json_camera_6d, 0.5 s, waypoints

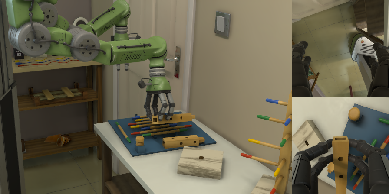R 52 74 1484, 6 100 -1, -65 5 75, 23, tips 18 -19 145, 18 20 146, -18 20 146, -18 -19 145. L -118 -160 1921, -3 94 35, 14 35 -93, 126, tips 18 74 147, 18 -74 147, -18 -74 147, -18 74 147. Base. Camera 712, 3 -94 -35
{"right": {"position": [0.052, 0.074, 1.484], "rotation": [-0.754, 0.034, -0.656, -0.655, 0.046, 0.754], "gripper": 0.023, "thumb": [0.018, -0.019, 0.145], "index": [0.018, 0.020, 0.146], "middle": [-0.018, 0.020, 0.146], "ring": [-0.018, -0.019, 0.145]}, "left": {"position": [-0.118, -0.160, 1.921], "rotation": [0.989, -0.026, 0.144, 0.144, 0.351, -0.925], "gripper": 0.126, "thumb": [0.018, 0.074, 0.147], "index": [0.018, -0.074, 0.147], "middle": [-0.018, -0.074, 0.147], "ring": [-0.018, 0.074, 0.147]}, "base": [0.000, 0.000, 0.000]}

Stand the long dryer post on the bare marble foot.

{"right": {"position": [0.087, 0.046, 1.439], "rotation": [-0.439, -0.208, -0.874, -0.844, 0.429, 0.322], "gripper": 0.009, "thumb": [0.018, 0.013, 0.128], "index": [0.018, -0.024, 0.118], "middle": [-0.018, -0.024, 0.117], "ring": [-0.018, 0.023, 0.119]}, "left": {"position": [-0.118, -0.159, 1.921], "rotation": [0.989, -0.027, 0.144, 0.144, 0.350, -0.926], "gripper": 0.126, "thumb": [0.018, 0.074, 0.147], "index": [0.018, -0.074, 0.147], "middle": [-0.018, -0.074, 0.147], "ring": [-0.018, 0.074, 0.147]}, "base": [0.000, -0.001, 0.001]}
